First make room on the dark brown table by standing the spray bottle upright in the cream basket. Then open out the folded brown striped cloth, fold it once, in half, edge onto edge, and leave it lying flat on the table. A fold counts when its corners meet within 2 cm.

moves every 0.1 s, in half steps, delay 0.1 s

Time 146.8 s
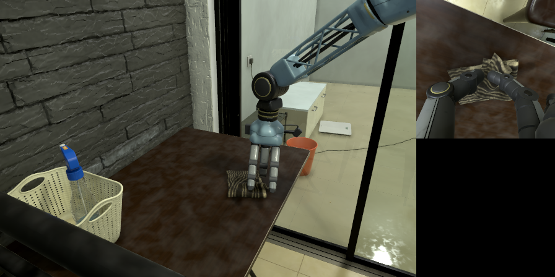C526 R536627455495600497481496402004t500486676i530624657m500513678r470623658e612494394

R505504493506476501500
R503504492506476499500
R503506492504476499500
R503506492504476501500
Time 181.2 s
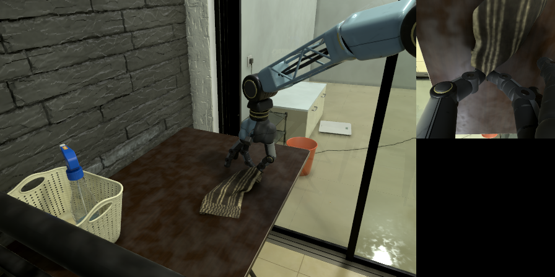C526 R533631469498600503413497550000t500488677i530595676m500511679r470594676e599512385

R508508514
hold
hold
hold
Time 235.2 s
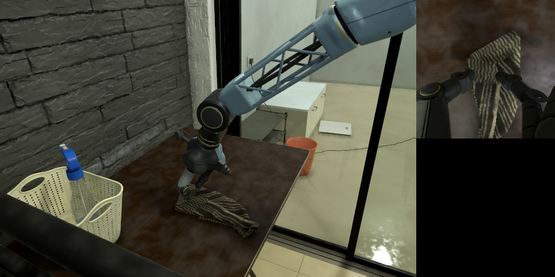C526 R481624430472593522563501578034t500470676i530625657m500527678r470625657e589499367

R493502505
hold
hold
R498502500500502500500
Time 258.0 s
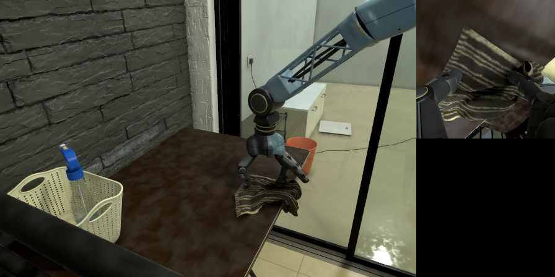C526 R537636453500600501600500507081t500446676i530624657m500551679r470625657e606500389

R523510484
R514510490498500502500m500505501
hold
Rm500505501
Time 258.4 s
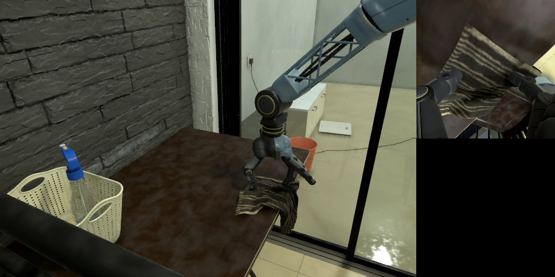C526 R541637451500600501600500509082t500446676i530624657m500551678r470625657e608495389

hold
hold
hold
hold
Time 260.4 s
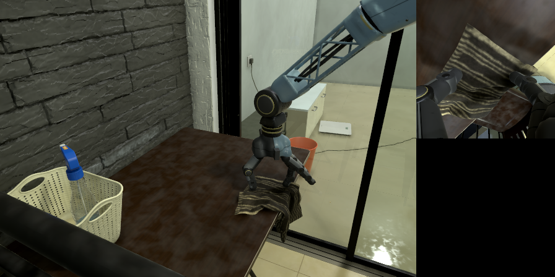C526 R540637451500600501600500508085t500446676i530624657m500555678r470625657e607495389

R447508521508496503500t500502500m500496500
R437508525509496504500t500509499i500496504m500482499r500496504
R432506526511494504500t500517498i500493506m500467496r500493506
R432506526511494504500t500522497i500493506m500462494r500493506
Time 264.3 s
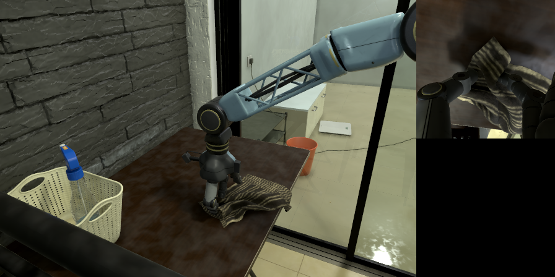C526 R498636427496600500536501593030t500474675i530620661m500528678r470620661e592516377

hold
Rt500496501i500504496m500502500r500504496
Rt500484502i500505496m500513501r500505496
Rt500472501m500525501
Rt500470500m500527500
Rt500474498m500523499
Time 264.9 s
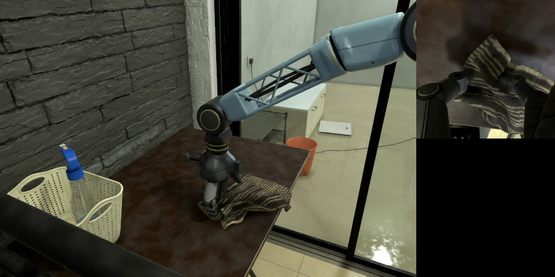C526 R498636427496600500536501593052t500462677i530623658m500538678r470623658e592516377

Rm500518499
Rt500495500m500512499
Rm500508499
Rt500503501m500502500
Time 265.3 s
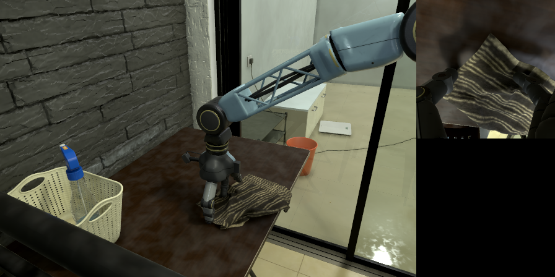C526 R498636427496600500536501593100t500439675i530625657m500562677r470625657e592516377

Rt500507500i500497502m500489501r500497502
Rt500513500i500494505m500478501r500494505
Rt500519499i500493506m500467498r500493506
Rt500518498i500492506m500471496r500492506
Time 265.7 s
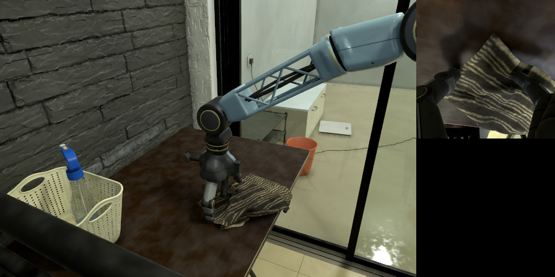C526 R499636427496600500536501593086t500445676i530622659m500555678r470622659e592516377

R500502500t500517498i500492506m500481497r500492506
Rt500514498i500492506m500491499r500492506
Rt500510499i500492505m500497501r500492505
Rt500506501i500492505m500500502r500492505
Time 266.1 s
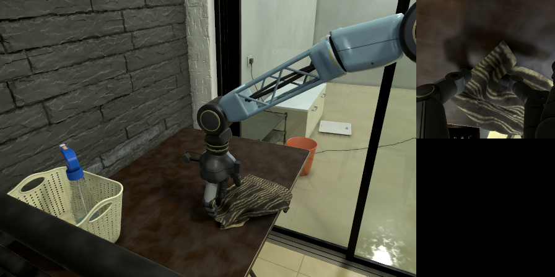C526 R499637427496600500536501593038t500465674i530613666m500526675r470613667e592516377

Ri500492505m500502502r500492505
Ri500494503r500494503
Ri500500499r500500499
R502490500i500506496r500506496
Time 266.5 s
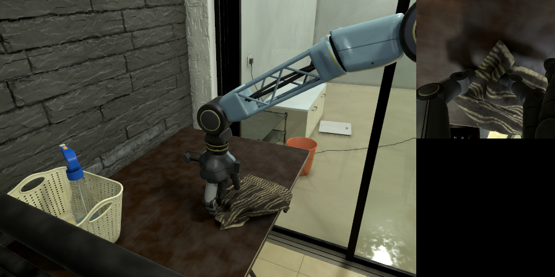C526 R498637427496600500536501593033t500471675i530603672m500527677r470603672e592516377

R502474500i500510494m500501501r500510494
R500454500i500510494r500510494
R500442500t500496501i500516488m500503501r500517488
R503442505500508500500t500492501m500506501
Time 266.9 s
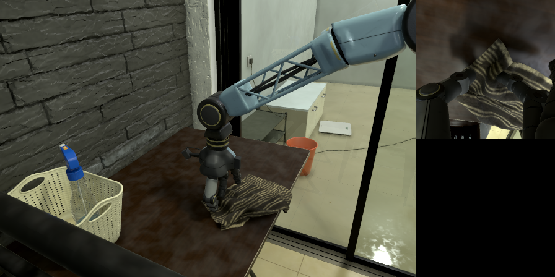C526 R499632427496600500536501593034t500471675i530611667m500528678r470611667e593512377

R508448512500518500500t500489500m500509500
R512458514500524498500t500488500i500504497m500511500
R512464514500524498500t500488500m500511500
R512470514500524498500t500488500m500512500
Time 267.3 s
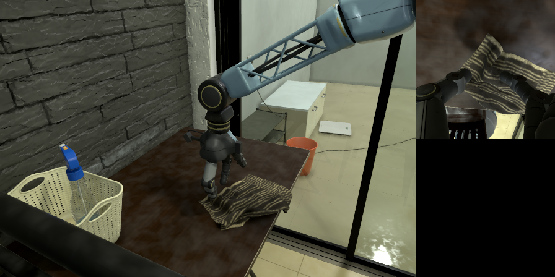C526 R500621429496600501546501589052t500461676i530624657m500537678r470624658e594503377

R513470517500526500500t500488500m500512500
R512472514500524500500t500488500m500512500
R512474514500522500500t500490500m500509500
R508478512502520500500t500493500
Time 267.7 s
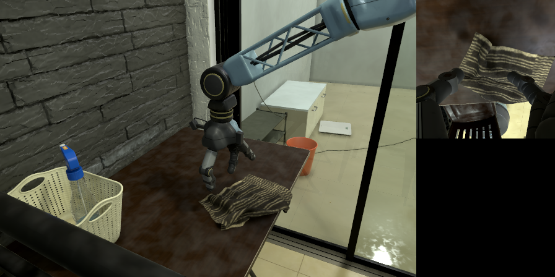C526 R503615432497600502561501579080t500448676i530625657m500551678r470624658e596498377

R506484509500514500500
R504492503500508498500
hold
R500500500
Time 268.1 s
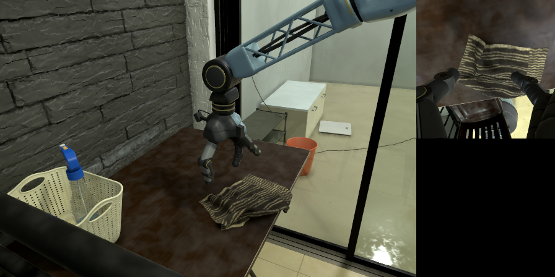C526 R504611434497600502570500572092t500441676i530625657m500556678r470624658e596496377

hold
hold
R502502502t500496500m500504500
R505508505502500502500t500493500m500508500
R506512509504500503500t500490500m500510500
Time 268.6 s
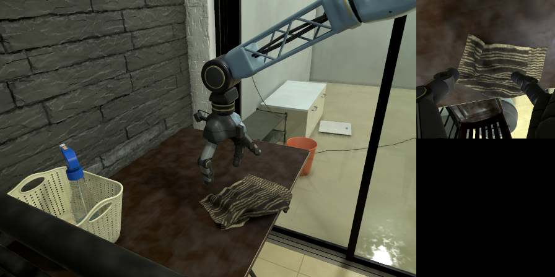C526 R504611434498600503570500572093t500441676i530625657m500557678r470624658e596496376

R506514511506500501500t500488500m500511500
R504512509506502501500t500488500m500511500
R504514509506502501500t500491500m500511500
R504512509t500487500m500511500
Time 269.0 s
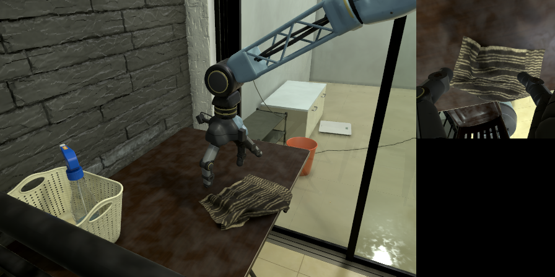C526 R505614436497600506570498571119t500428676i530625657m500570679r470624658e596496376

R504514509504500501500t500491500
R506514509506500503500t500492499
R506514509506500503500t500497500e505496505
R506512511506502501500t500499500
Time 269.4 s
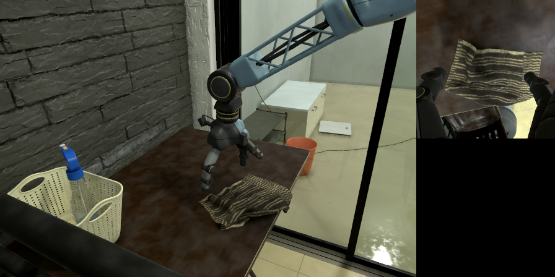C526 R506617438496599509570497571141t500417676i530625657m500581678r470624658e596496376

R506514511504502501500
R504512509504500501500
R506512509504500501500
R505516507504500501500
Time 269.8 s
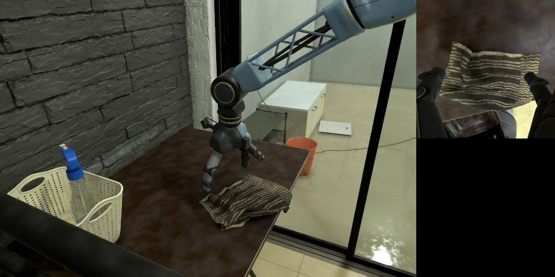C526 R507620440495599512571495570142t500416676i530625657m500581678r470624658e596496377

R503516507504500503500
R503520507504500503500
R505528507504502501500
R504536503
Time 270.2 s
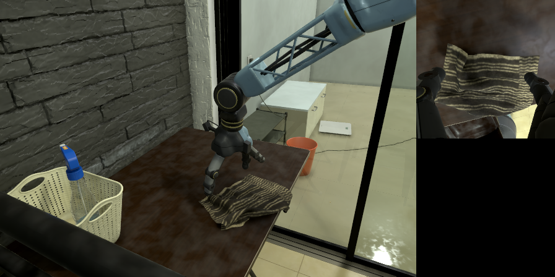C526 R508623442494599515571494570142t500416676i530625657m500581678r470624658e596497377

R500538500
R500534500
R500530500
R500524500
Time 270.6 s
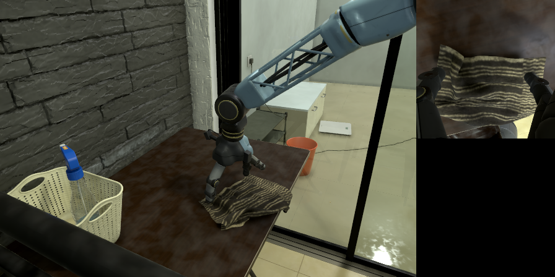C526 R508631443494599516572493569142t500416676i530625657m500581678r470624658e595502377

R500520500
R500516500
hold
hold
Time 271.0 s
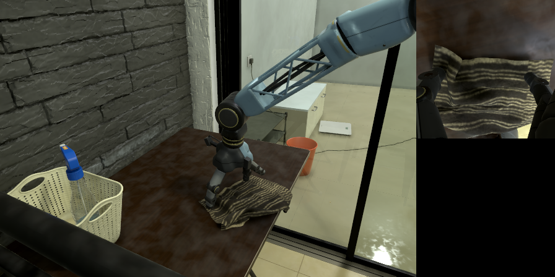C526 R508635443494599516572493570142t500416676i530625657m500581678r470624658e594506377

R500502498
R493502493
R484502485502498500500
R478502478504498501500
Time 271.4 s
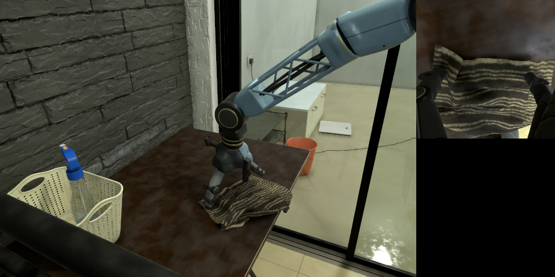C526 R507635442493599516572494570142t500416676i530625657m500581678r470624658e594506377

R474502475504498499500
R472502473504498499500t500501500
R472502475
R472502473504498501500
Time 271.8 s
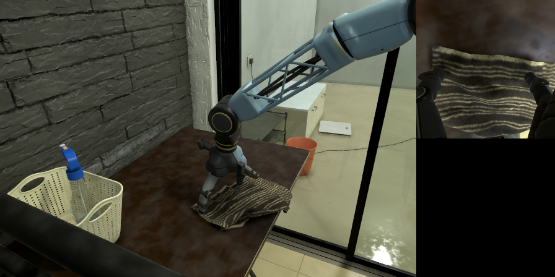C526 R502635437493598517571493570141t500417676i530625657m500581678r470624658e591506374

R474502475
R478502478504498499500
R481502482t500499500
R488502490502498498500
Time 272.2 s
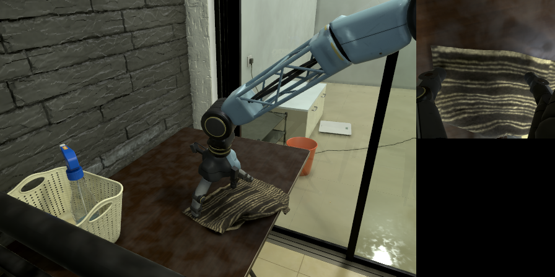C526 R497635432492598519570492571140t500418676i530625657m500581678r470624658e589507370

Rt500498499
R500504500
hold
hold
hold
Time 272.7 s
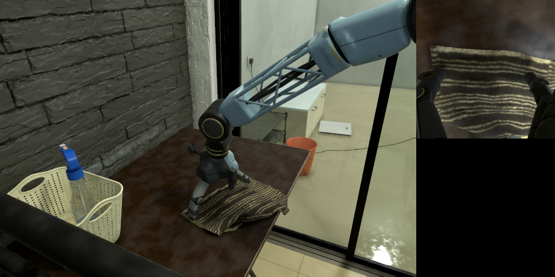C526 R496635431492598519569492572142t500416675i530625657m500581678r470624658e588508369

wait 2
R504490503
R509480508e507482507
R516474515496502497500t500499501
R521482518490506498500t500500501
R525494521486506498500
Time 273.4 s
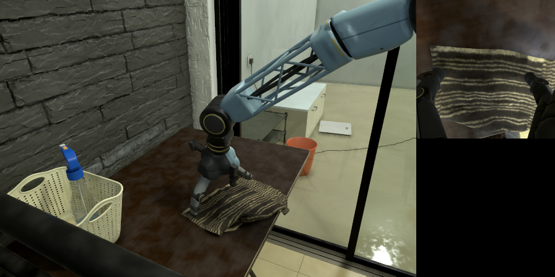C526 R498632433492598518570492571143t500416675i530625657m500581678r470624658e589505370

R525502521486506498500t500501500
R521508518486506498500
R518514515488506498500
R510520510
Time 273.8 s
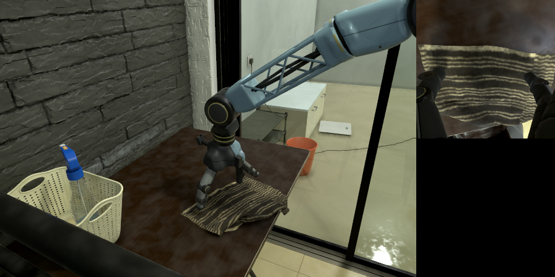C526 R503632436495599509573498569142t500416676i530625657m500581678r470624658e593508377

R505524505496500499500
R502522500498500500500
R502520500
R500510500
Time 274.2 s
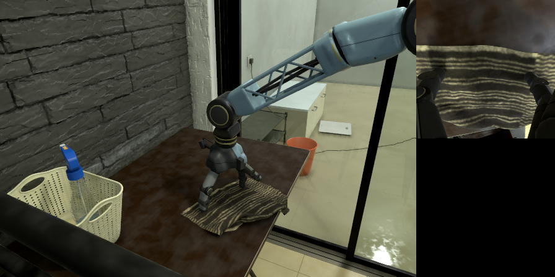C526 R504637438496600505574500568142t500416676i530625657m500581678r470624658e594514379

hold
hold
R510508500500494498500
R521508498498488498500
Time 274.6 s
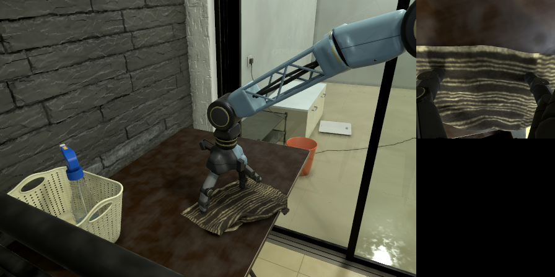C526 R504637438495600505574500567142t500416676i530625657m500582678r470624658e594514379

R529508497499484496500
R535508496497482495500t500502501m500500499
R536508494497482495500
R537508497497482493500t500503501
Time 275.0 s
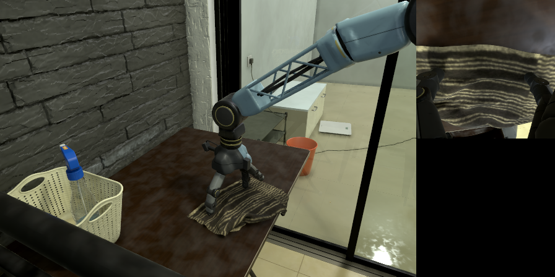C526 R509637437496600503567500575144t500414675i530625657m500582678r470624658e596510381

R540508495497480493500
R544508492497480493500t500504501
R552508491499482496500t500504502m500500501
R555508489499486496500t500504502
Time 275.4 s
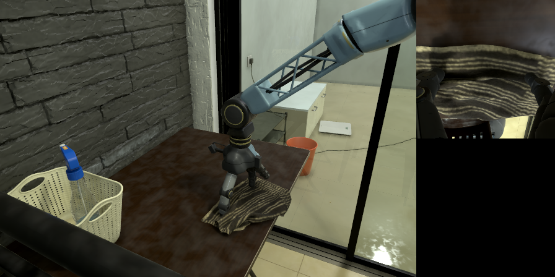C526 R517637436498600501556500583144t500415675i530625657m500582677r470624658e599505384

R549508488501490496500t500504502
R536508490501492496500t500504501
R523508494m500498501
Rt500504501
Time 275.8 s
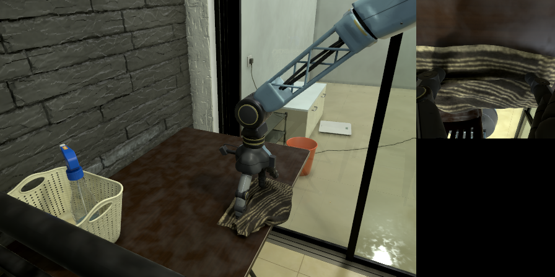C526 R525637434499600500550500587143t500416676i530625657m500582678r470624658e603497385

hold
hold
hold
hold
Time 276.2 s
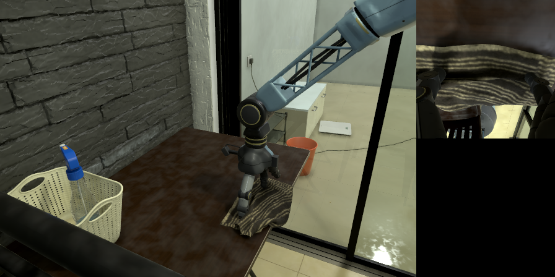C526 R527637434500600500549500587142t500416676i530625657m500582678r470624658e604496386

hold
Rm500498501
hold
Rm500498500
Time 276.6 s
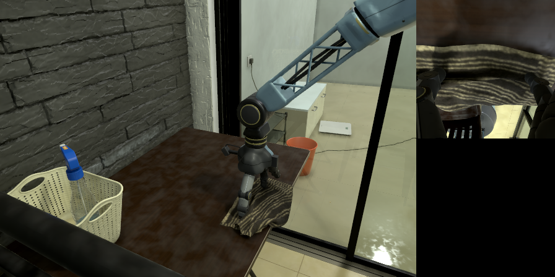C526 R527637434500600500549500587142t500416676i530625657m500582678r470624658e604496386

hold
R504510499m500497500
R513510494e506494503
R526510488502498498500
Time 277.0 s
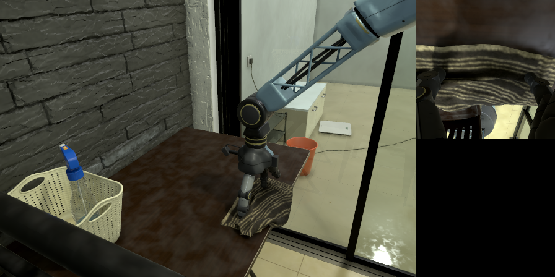C526 R527637434500600500549500587142t500416676i530625657m500581678r470624658e604496386

R537508484
R542508481500498498500m500499501
R542508479500498498500
R542508481
